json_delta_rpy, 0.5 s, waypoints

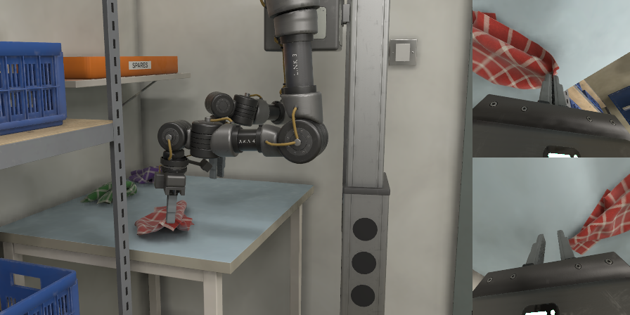R 315 -71 891, 5 0 -100, 40 91 2, 25. L 358 238 843, 10 1 -99, -42 91 -4, 2. Base. Camera -78 1489 1236, 21 -96 -18, -98 -21 -1

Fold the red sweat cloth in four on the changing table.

{"right": {"position": {"x": -3.2, "y": 66.2, "z": -13.7}, "rotation": {"roll": 0.8, "pitch": 0.2, "yaw": -4.1}}, "left": {"position": {"x": -3.4, "y": 22.4, "z": 2.7}, "rotation": {"roll": 0.8, "pitch": 0.2, "yaw": -6.2}, "grip": 0.03}}
